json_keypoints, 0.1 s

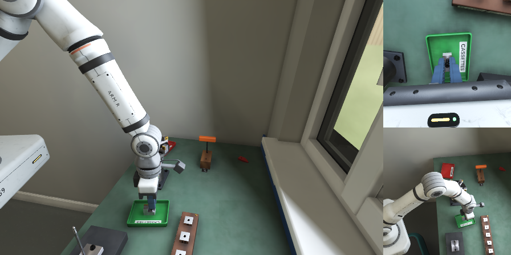R 561 -35 48, -1 0 -100, -7 -100 0, 9. Base. Camera 624 -466 514, 12 89 -43, 99 -12 2
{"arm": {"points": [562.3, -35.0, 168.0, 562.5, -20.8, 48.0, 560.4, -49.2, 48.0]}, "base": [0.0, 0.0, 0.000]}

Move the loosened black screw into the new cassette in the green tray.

{"arm": {"points": [562.5, -35.0, 162.7, 562.3, -25.0, 42.7, 560.9, -45.0, 42.7]}, "base": [0.0, 0.0, -0.001]}
